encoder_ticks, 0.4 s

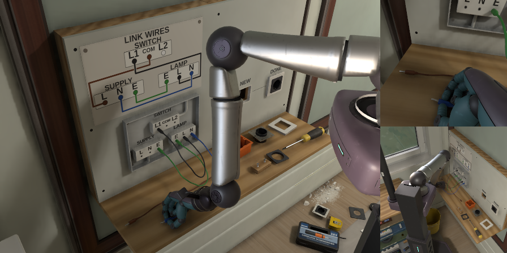R joints 15 93 21 96 21 -60 21, 539 15 -4, 41 28 -87, 56 -83 0, 1, tips 18 34 106, 19 55 108, 6 44 74, -10 40 66, -22 39 60. Torso joints 956. Base. Camera 381 666 802, 11 -81 -57, -99 -14 0
2220,3108,2285,3140,2289,1361,2291,1,18,34,106,19,55,108,6,44,74,-10,40,66,-22,39,60,956,0,0,2048

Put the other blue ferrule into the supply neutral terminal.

2221,3103,2286,3148,2290,1360,2291,0,19,49,98,21,42,100,6,44,69,-10,40,61,-20,40,55,956,0,0,2048
